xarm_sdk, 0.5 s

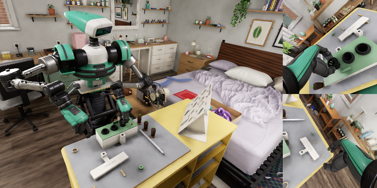R 535 -285 1074, -1 -1 -100, 87 49 -1, 49, tips 15 15 124, 24 78 125, 7 78 125, -10 40 66, -21 39 60. L 403 2 936, 1 0 -100, -100 1 -1, 31, tips 15 -23 124, 24 -70 125, 6 -69 125, -10 -42 56, -22 -42 51. Base. Camera 1116 -424 1583, -69 54 -48, 59 80 6
right.set_servo_cartesian([535.4, -284.9, 1074.2, -179.5, 0.3, 119.3])
right.set_gripper_position(430)
right.move_thumb(15.3, 14.7, 124.4)
right.move_index(23.6, 78.2, 125.3)
right.move_middle(6.6, 78.5, 125.5)
right.move_ring(-9.8, 40.3, 66.2)
right.move_little(-21.2, 38.8, 59.9)
left.set_servo_cartesian([402.5, 1.6, 936.4, -179.7, 0.2, -90.5])
left.set_gripper_position(279)
left.move_thumb(15.0, -22.9, 124.0)
left.move_index(23.6, -69.5, 125.4)
left.move_middle(6.3, -69.2, 125.0)
left.move_ring(-10.0, -42.5, 55.8)
left.move_little(-22.1, -42.3, 50.9)
base.move(0.0, 0.0, 0.0)

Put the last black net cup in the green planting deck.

right.set_servo_cartesian([535.3, -284.8, 1074.2, -179.5, 0.3, 119.3])
right.set_gripper_position(433)
right.move_thumb(15.5, 14.6, 124.4)
right.move_middle(6.6, 79.1, 125.4)
right.move_ring(-9.9, 39.7, 66.0)
right.move_little(-20.9, 38.8, 59.8)
left.set_servo_cartesian([401.6, 2.0, 908.2, -180.0, 0.0, -90.4])
left.set_gripper_position(146)
left.move_thumb(16.0, -35.2, 121.2)
left.move_index(22.6, -62.0, 123.5)
left.move_middle(6.0, -62.9, 122.6)
left.move_ring(-10.2, -42.7, 55.7)
left.move_little(-21.7, -42.3, 50.7)
base.move(0.0, 0.1, 0.0)
